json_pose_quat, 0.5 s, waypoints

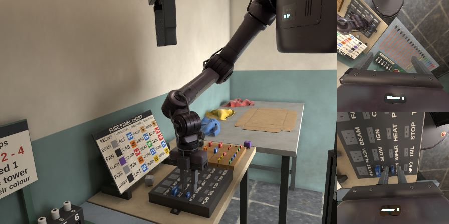R 418 -91 68, 0 0 -100, -80 61 0, 22. L 499 117 515, 0 0 -100, 0 100 0, 110. Base. Camera 578 645 498, -14 -96 -24, -99 16 -5
{"right": {"position": [0.418, -0.091, 0.068], "rotation": [0.002, -0.444, 0.896, -0.001], "gripper": 0.022}, "left": {"position": [0.499, 0.117, 0.515], "rotation": [0.001, 0.000, -1.000, 0.000], "gripper": 0.110}, "base": [0.000, 0.000, 0.000]}

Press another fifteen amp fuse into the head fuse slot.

{"right": {"position": [0.311, -0.198, 0.093], "rotation": [0.001, -0.444, 0.896, -0.001]}, "left": {"position": [0.498, 0.115, 0.516]}}
